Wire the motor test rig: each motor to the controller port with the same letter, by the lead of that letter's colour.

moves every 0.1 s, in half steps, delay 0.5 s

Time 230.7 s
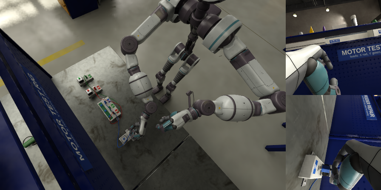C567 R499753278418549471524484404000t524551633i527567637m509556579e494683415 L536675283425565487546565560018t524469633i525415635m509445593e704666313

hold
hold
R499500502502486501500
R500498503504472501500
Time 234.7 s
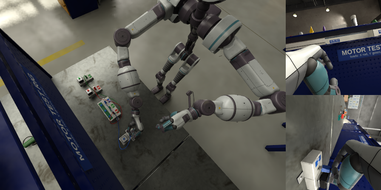C567 R500754275443546432575495434000t524551633i527567637m509556579e482680428 L536675283425565487546565560018t524469633i525415635m509445593e704666313

R499504502499494502500t501515491i500484489
hold
hold
hold
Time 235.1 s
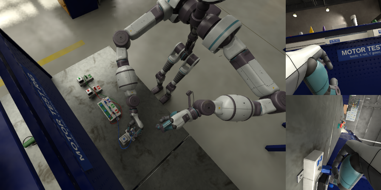C567 R501754276453539421585497448000t524551633i528567637m509556579e480691435 L536675283425565487546565560018t524469633i525415635m509445593e704666313

hold
hold
hold
R497500500498500493500
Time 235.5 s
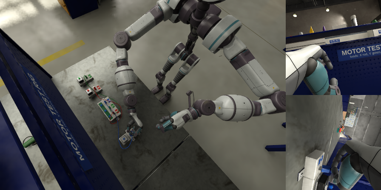C567 R501754276457537418588497453000t525552633i529567637m509556579e481695437 L536675283425565487546565560018t524469633i525415635m509445593e704666312

R493500502497500485500
R491500505497500482500
R488500506497500485500
R489502504497500485500
R492502504496500486500
R496504502498500490500
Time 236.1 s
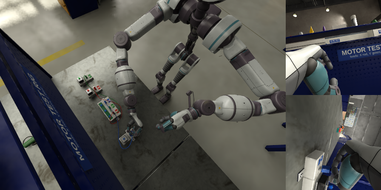C567 R501754276458538417588495453000t525551633i528567637m509556579e481697438 L536675283425565487546565560018t524468633i525415635m509445593e704666313

hold
hold
hold
hold
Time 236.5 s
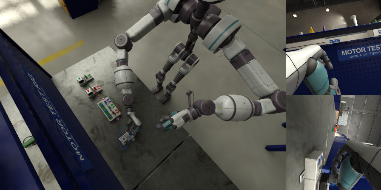C567 R499754277463541417587484454000t524551633i528567637m509556579e482704442 L536675283425565487546565560018t524469633i525415635m509445593e704666313

hold
hold
hold
R500504500502500501500
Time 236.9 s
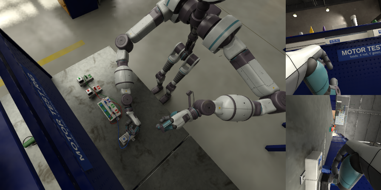C567 R499754277465541416586480454000t524552633i528567637m509556579e483708443 L536675283425565487546565560018t524469633i525415635m509445593e704666313

R500506500t503517490i503482488
R498508499503502503500t503518489i503481487
R498510499503502503500
R500510500503500503500
R500510500503500503500
R498510499503500503500
hold
